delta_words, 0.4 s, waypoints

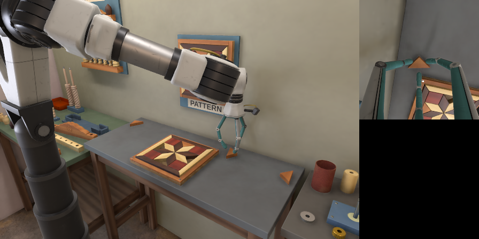R 199 525 902, 0 100 0, -80 0 -59, 43, tips 0 -28 199, 24 14 200, -24 14 200. Base. Camera 563, -2 40 92, 100 4 0

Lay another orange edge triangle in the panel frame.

R left 1 down 21 cw 1 open 1i500500500m500501500 B500500500
